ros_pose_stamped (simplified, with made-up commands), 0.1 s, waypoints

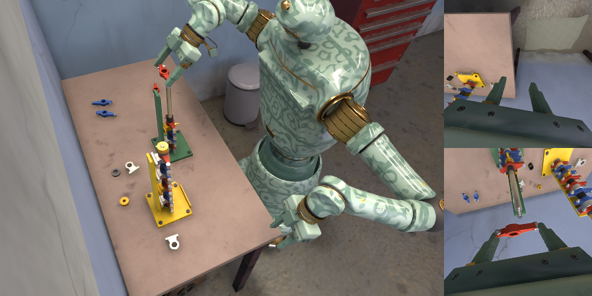R 531 -117 364, 67 1 -74, -2 100 0, 81. L 403 402 175, 41 -9 -91, 21 98 0, 48. Base. Camera 759 621 1018, -32 -51 -80, -90 44 8
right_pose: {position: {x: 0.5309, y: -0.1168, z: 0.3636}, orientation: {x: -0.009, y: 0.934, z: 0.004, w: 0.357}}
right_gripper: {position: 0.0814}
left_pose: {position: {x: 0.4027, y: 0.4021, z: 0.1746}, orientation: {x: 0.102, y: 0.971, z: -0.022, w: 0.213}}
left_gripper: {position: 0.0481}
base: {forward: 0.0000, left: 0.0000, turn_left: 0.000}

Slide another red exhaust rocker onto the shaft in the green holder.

right_pose: {position: {x: 0.5278, y: -0.1055, z: 0.3612}, orientation: {x: -0.008, y: 0.934, z: 0.005, w: 0.358}}
right_gripper: {position: 0.0714}
left_pose: {position: {x: 0.4025, y: 0.4017, z: 0.1752}, orientation: {x: 0.100, y: 0.971, z: -0.022, w: 0.214}}
base: {forward: 0.0005, left: -0.0005, turn_left: 0.001}
